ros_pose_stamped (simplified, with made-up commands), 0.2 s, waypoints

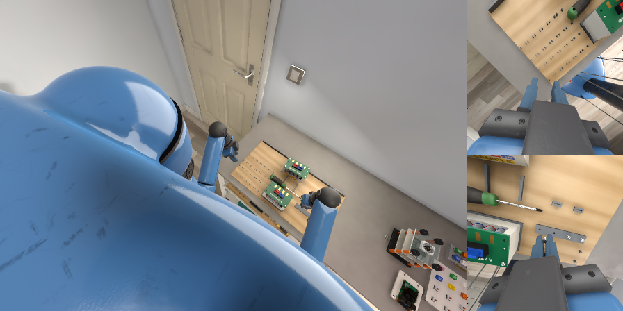R 425 -122 82, 8 1 -100, 42 -91 2, 8. L 377 293 155, 20 -26 -95, -78 -62 0, 30. Base. Camera 79 43 874, 36 32 -88, 66 -75 0
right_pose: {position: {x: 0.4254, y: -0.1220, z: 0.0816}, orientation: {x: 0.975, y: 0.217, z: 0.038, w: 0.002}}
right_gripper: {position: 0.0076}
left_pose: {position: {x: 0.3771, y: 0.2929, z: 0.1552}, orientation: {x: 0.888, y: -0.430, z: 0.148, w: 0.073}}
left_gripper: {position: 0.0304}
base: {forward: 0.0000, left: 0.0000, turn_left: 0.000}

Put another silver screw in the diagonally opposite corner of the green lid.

right_pose: {position: {x: 0.4258, y: -0.0989, z: 0.1043}, orientation: {x: 0.913, y: 0.403, z: 0.065, w: 0.009}}
right_gripper: {position: 0.0005}
base: {forward: 0.0000, left: -0.0001, turn_left: 0.000}
